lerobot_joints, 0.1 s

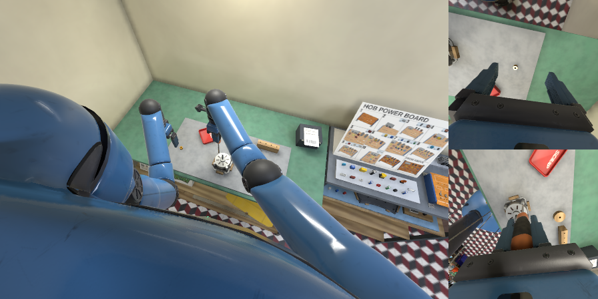R joints -48 51 41 0 -92 137, 495 251 221, 0 0 -100, 100 3 0, 30. L joints 40 11 99 0 -109 -34, 400 480 165, 0 0 -100, -10 99 0, 94. Torso joints 803. Base. Head 25 60. Camera 89 28 912, 45 21 -87, 43 -90 0
{"right_j1.pos": -48.4, "right_j2.pos": 51.4, "right_j3.pos": 40.7, "right_j4.pos": -0.2, "right_j5.pos": -92.3, "right_j6.pos": 136.9, "right_grip.pos": 32, "left_j1.pos": 39.5, "left_j2.pos": 10.7, "left_j3.pos": 98.7, "left_j4.pos": -0.1, "left_j5.pos": -109.3, "left_j6.pos": -33.7, "left_grip.pos": 100, "t1.pos": 803.3, "forward.pos": 0.0, "left.pos": 0.0, "turn_left.pos": 0.0, "pan.pos": 25.2, "tilt.pos": 60.3}

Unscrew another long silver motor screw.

{"right_j1.pos": -48.5, "right_j2.pos": 51.3, "right_j3.pos": 40.3, "right_j4.pos": -0.2, "right_j5.pos": -91.8, "right_j6.pos": 112.6, "right_grip.pos": 26, "left_j1.pos": 39.5, "left_j2.pos": 10.8, "left_j3.pos": 98.5, "left_j4.pos": -0.1, "left_j5.pos": -109.3, "left_j6.pos": -33.7, "left_grip.pos": 100, "t1.pos": 803.1, "forward.pos": 0.0, "left.pos": 0.1, "turn_left.pos": 0.0, "pan.pos": 25.1, "tilt.pos": 60.3}
